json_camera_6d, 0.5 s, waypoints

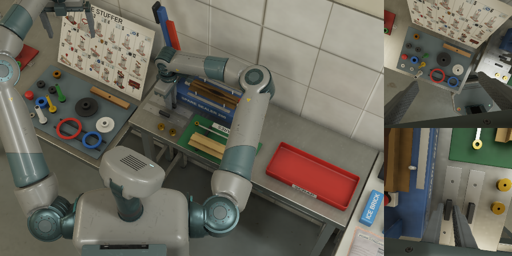R -81 -95 1961, 2 54 84, -50 74 -46, 20. L -397 -313 1690, 1 54 84, 100 -1 -1, 128. Base. Camera 2447, -2 -53 -85
{"right": {"position": [-0.081, -0.095, 1.961], "rotation": [0.868, 0.411, -0.278, -0.496, 0.737, -0.459], "gripper": 0.020}, "left": {"position": [-0.397, -0.313, 1.690], "rotation": [-0.005, -0.844, 0.536, 1.000, -0.012, -0.010], "gripper": 0.128}, "base": [0.000, 0.000, 0.000]}

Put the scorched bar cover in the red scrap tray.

{"right": {"position": [-0.062, -0.125, 1.905], "rotation": [0.868, 0.411, -0.278, -0.496, 0.737, -0.459], "gripper": 0.020}, "left": {"position": [-0.397, -0.313, 1.690], "rotation": [-0.005, -0.845, 0.535, 1.000, -0.012, -0.009], "gripper": 0.128}, "base": [0.000, 0.000, 0.000]}
